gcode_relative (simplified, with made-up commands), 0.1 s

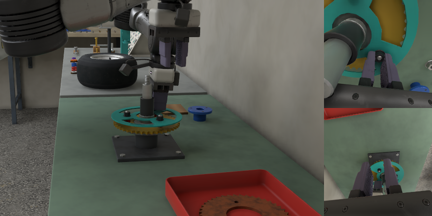R 504 -334 271, 0 0 -100, -97 -23 0, 23. L 490 -90 110, -7 -1 -100, -12 99 0, 14. Base. Camera 419 -1238 418, 7 96 -27, 100 -6 3

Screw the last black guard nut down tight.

T2 G91 G1 X0.0 Y0.0 Z0.0 A0.0 B0.0 C0.0 S29.0
